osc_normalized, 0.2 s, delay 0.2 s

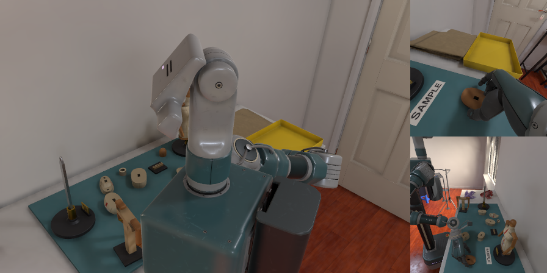R 218 -662 39, 41 -19 -89, -43 -90 -1, 44, tips 15 7 125, 15 87 126, 6 43 74, -10 40 66, -21 39 59. Base. Camera -131 436 891, 33 -78 -54, -90 -42 5

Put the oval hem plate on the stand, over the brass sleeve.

[-0.002, 0.005, -0.014, 0.000, 0.000, 0.000, 0.23, 0.000, 0.001, 0.000, 0.000, 0.001, 0.000, 0.000, -0.003, 0.001, 0.000, 0.000, -0.001, 0.000, 0.000, 0.000, 0.000, 0.000, 0.000]
